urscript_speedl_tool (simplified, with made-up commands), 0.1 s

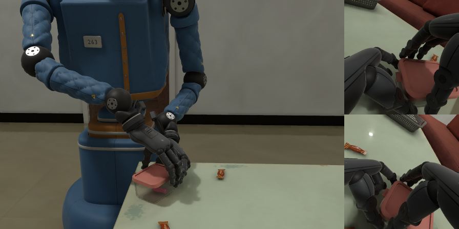R -33 374 782, 7 99 8, 85 -2 -53, 96, tips 16 -9 123, 29 102 125, 6 104 124, -18 104 121. L -23 411 796, -45 60 -66, -86 -9 50, 47, tips 16 -2 125, 27 -87 124, 6 -45 63, -14 -43 57. Camera 436, 0 27 96, 100 1 0

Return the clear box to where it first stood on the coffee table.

right: speedl(in_tool([0.009, 0.001, -0.080, 0.00, 0.00, 0.00]), a=5)
right: rq_move(0)
right: set_thumb([0.000, 0.000, 0.000])
right: set_index([0.000, 0.000, 0.000])
right: set_middle([0.000, 0.000, 0.000])
right: set_ring([0.000, 0.000, 0.000])
left: speedl(in_tool([0.008, 0.000, -0.007, 0.00, 0.00, 0.00]), a=5)
left: rq_move(169)
left: set_thumb([0.000, 0.000, 0.000])
left: set_index([0.000, 0.000, 0.000])
left: set_middle([0.000, 0.000, 0.000])
left: set_ring([0.000, 0.000, 0.000])
